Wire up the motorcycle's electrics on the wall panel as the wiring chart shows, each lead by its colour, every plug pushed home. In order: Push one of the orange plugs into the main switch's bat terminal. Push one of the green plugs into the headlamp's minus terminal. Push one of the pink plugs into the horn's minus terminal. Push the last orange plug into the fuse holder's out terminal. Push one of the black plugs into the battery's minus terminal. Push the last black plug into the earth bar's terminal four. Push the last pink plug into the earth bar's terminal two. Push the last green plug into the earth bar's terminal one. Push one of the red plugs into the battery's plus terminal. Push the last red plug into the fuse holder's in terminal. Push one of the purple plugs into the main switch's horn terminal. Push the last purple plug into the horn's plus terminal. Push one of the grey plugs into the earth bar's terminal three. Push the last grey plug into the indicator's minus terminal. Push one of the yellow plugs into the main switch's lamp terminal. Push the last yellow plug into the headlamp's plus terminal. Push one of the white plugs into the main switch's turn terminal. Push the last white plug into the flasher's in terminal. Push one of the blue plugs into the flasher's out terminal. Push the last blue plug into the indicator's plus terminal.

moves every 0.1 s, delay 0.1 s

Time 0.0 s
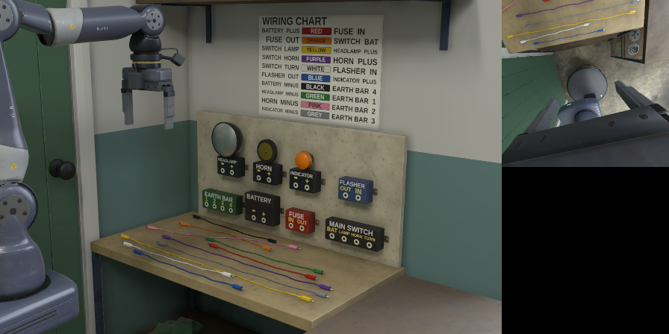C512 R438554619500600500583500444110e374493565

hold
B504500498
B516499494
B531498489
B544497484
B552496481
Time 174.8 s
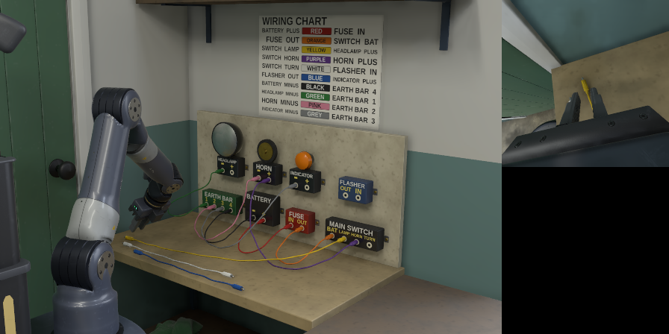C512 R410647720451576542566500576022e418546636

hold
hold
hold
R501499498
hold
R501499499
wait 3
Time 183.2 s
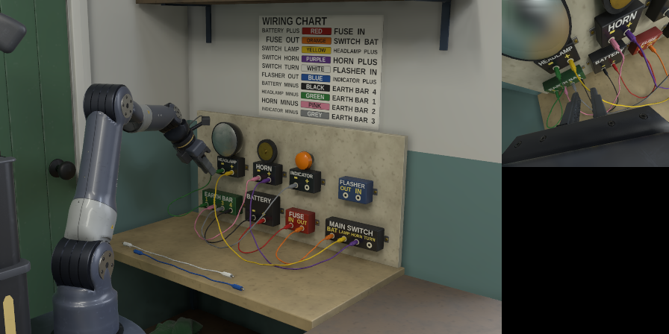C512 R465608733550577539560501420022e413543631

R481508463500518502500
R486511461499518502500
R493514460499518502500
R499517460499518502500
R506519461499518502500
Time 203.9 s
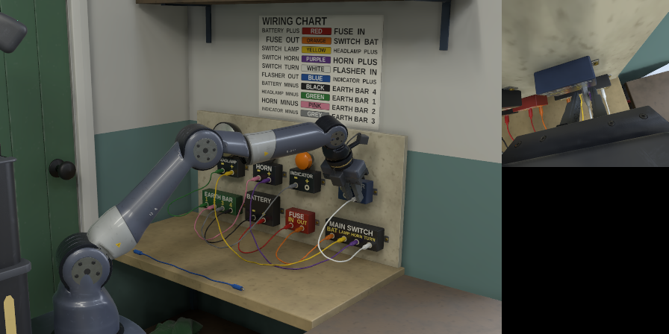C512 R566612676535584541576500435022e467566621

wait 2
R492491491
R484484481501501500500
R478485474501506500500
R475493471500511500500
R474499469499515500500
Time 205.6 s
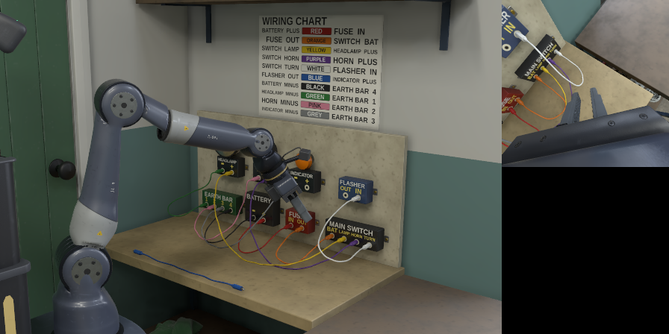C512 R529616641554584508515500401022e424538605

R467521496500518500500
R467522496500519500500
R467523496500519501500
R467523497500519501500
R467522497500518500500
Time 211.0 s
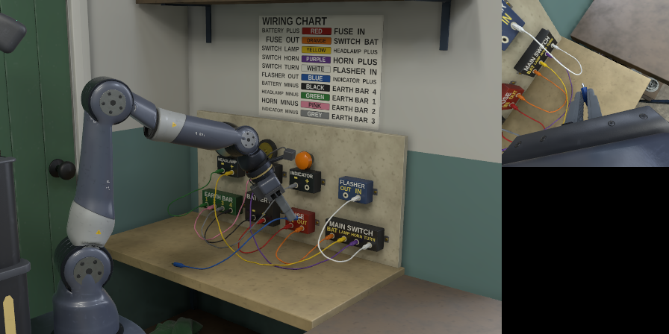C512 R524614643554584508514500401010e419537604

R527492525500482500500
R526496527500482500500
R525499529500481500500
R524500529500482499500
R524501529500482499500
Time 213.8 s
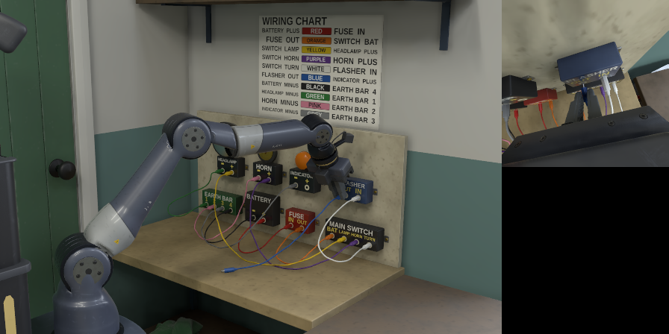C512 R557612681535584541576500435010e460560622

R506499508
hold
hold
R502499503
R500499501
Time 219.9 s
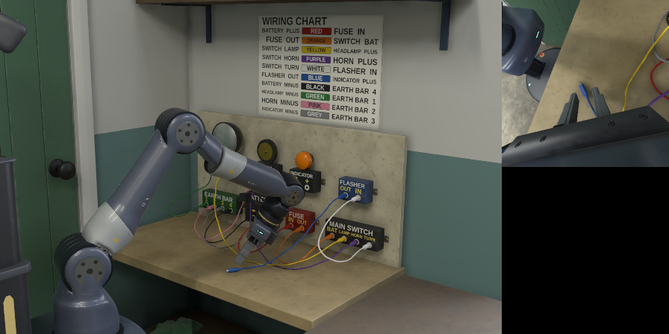C512 R488650660446584509517500599028e456556622

R491514500
R493510501
R495505500
R498502500
hold
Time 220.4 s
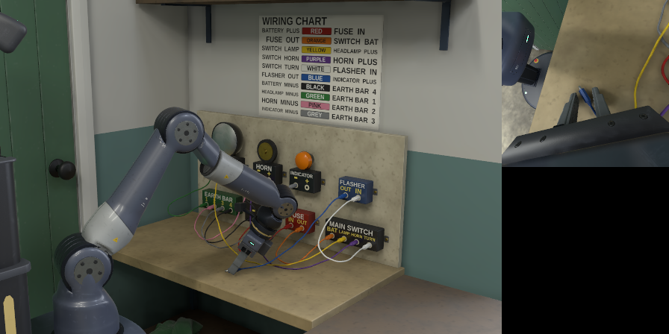C512 R484656660446583513524500597028e455556622

hold
R500499499500501500472
hold
hold
hold
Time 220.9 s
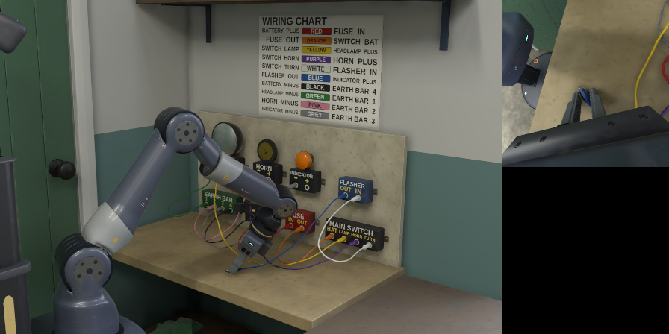C512 R484656660447583514525500597015e456556622

R499500500
hold
hold
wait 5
R504490500
R508479500500501500500
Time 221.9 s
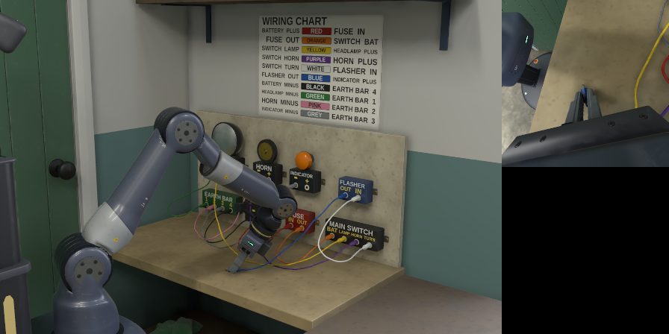C512 R484656660447583514525500597010e455556622

R510476503500508500500
R510479507500515500500
R510480509500518500500
R511481509500519500500
R511481509501519500500
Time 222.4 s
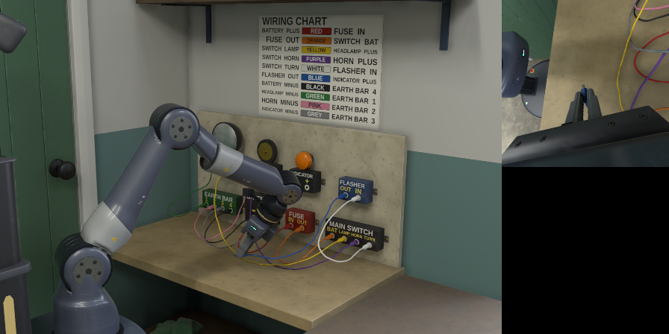C512 R489645662450584523543501590010e453553619

R511481509501519499500
R511481509500518499500
R511482509500518500500
R511481509500519500500
R511481509500518500500
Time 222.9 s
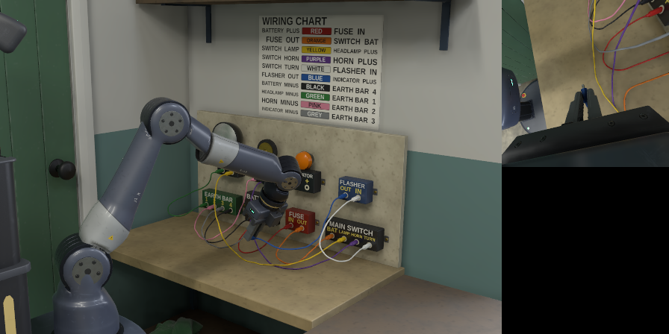C512 R496635668462584539572501570010e448549615

R511481509501518500500
R512481509501519500500
R511482509500519500500
R511481509500518500500
R511482509500518500500
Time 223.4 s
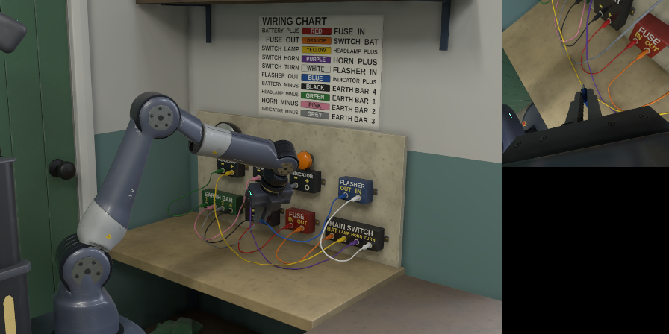C512 R502625673478584550592501540010e443546613

R512482509500519499500
R513483510500519499500
R513484511501518500500
R514486512500518500500
R515487512500519500500
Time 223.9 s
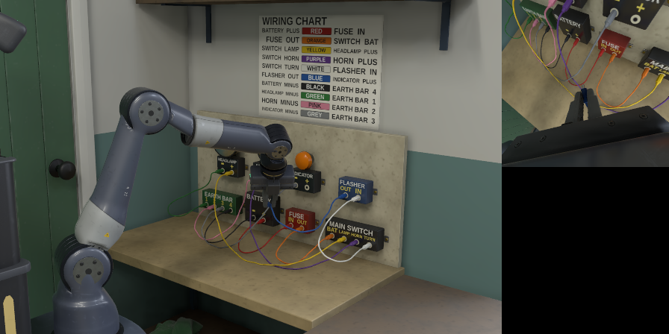C512 R509616679496584555600501506010e438544612

R515489514500519500500
R515492515500518500500
R516495515500518499500
R517498515500519499500
R516500516501519500500
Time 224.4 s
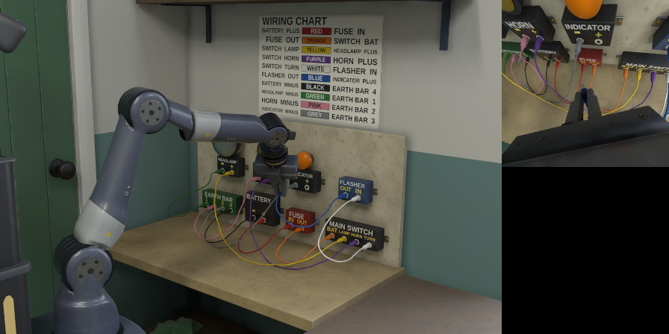C512 R518611687516584552596500470010e437544615

R516501516501519500500
R515500515500518500500
R515501516500518500500
R514500515500512499500
R512500513500506500500
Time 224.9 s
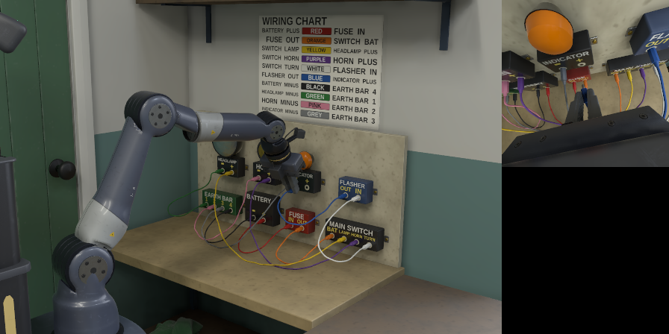C512 R527612696533584543579501439010e440547622

R508500507
hold
R500499500
hold
hold
R499499499
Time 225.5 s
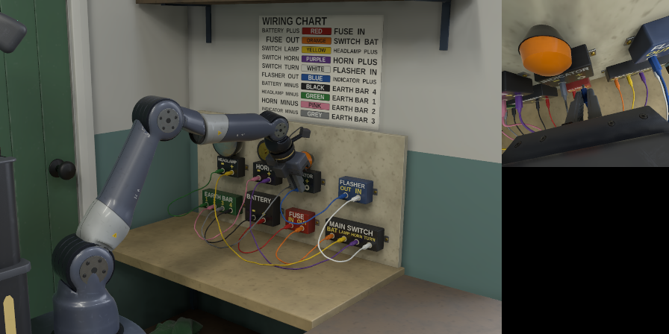C512 R531612700535584541576501435010e443550626

hold
hold
hold
R499498499
hold
R500499499
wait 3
R502499502500501499500
R505499505
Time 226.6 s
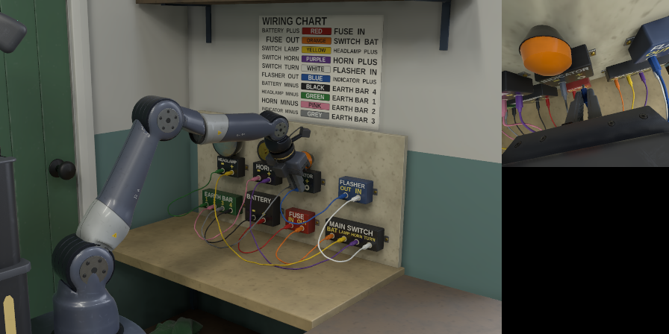C512 R531612700535584541576500435010e443550625

R506500507
R506499507
R507499508
R508500509
R507500507
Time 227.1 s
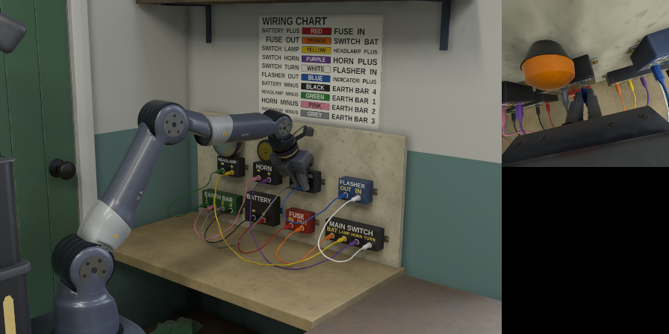C512 R534611703535585540575500434010e446553628

hold
hold
R502500502
R498499498
hold
R498499498
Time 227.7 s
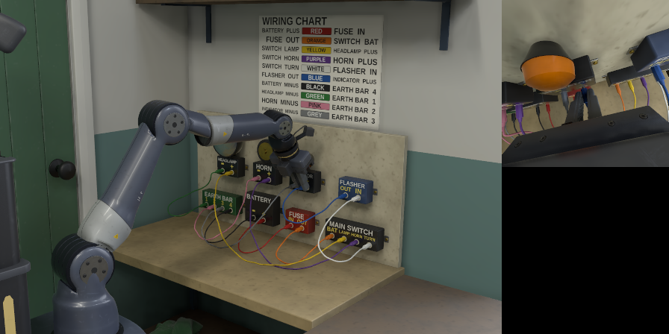C512 R534611703536584541575500434010e446552628

hold
hold
R498499498500500500512
hold
hold
hold
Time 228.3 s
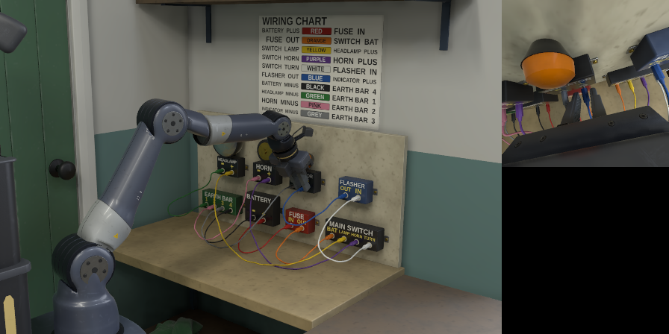C512 R533611703536584541575500434022e445552628

hold
hold
hold
hold
R500500500
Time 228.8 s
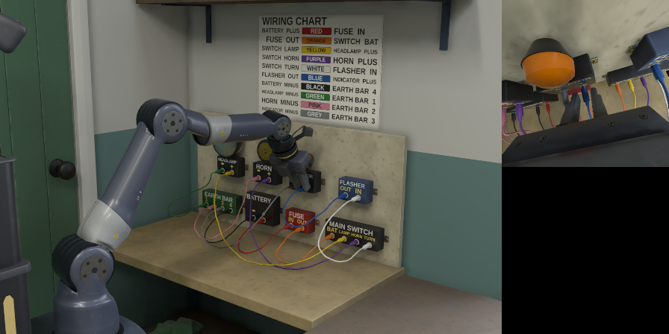C512 R533611702536584541575500434022e445552628

R501501500500500500478
hold
hold
hold
hold
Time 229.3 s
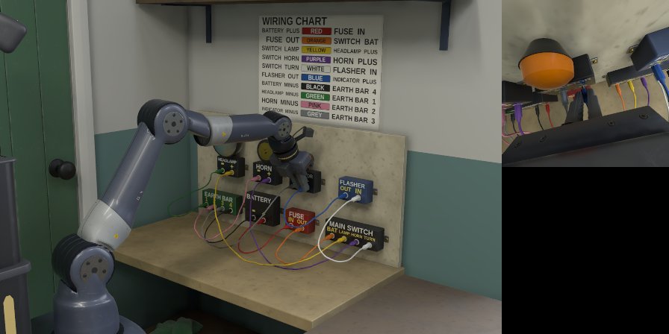C512 R534612703536584541575500434011e446552628

R498499497
R496499495
R494499493
R494499493
R494499493
R495498494
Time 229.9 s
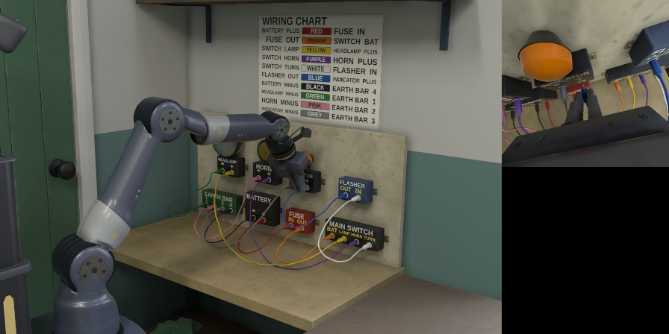C512 R532612700536584541575500434011e444550626

R497498496
R498499497
hold
hold
hold
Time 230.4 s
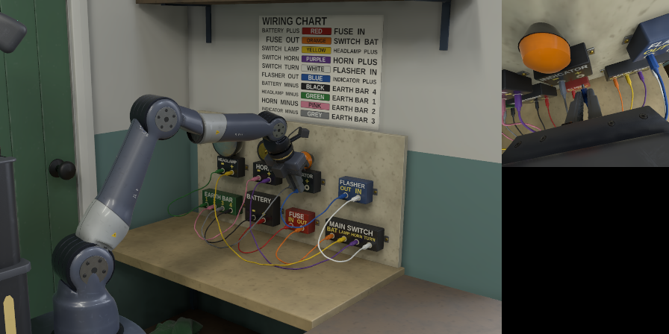C512 R530612699536584541575500434011e442549625

R501499501499499502500
R502499502497499503500
R503499504
R504499505
R505499505
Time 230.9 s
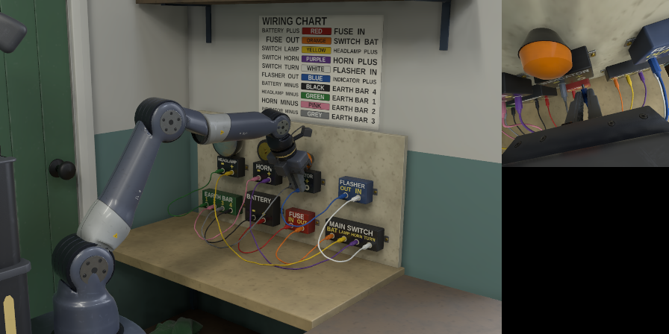C512 R531611700533586539576500435011e444551627

R505499506
R504499506
R504500505
R505499507
R506499508
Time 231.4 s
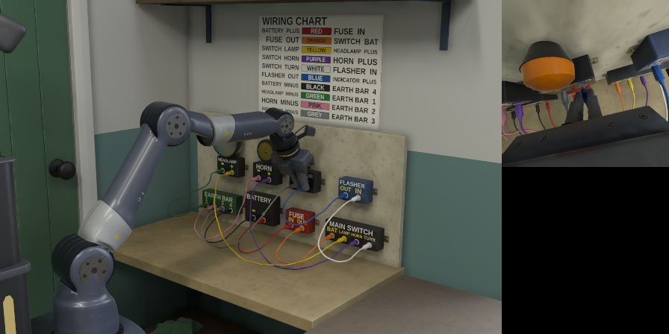C512 R534611703533586538576500435011e447554629

R506499507
hold
hold
R500499501
R498499499
R498499498
